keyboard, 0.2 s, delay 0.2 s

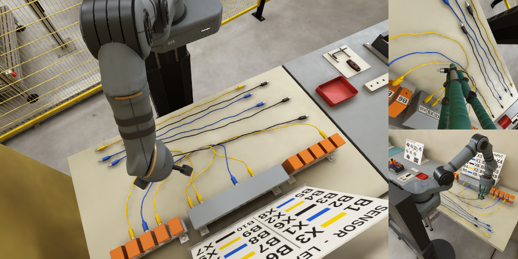R -136 701 215, -7 97 23, -49 -24 84, 19. Base. Camera 1683, -3 89 45, 100 4 0

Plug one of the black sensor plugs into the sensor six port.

> d2 f3 s19 i1 q8 j1 x9
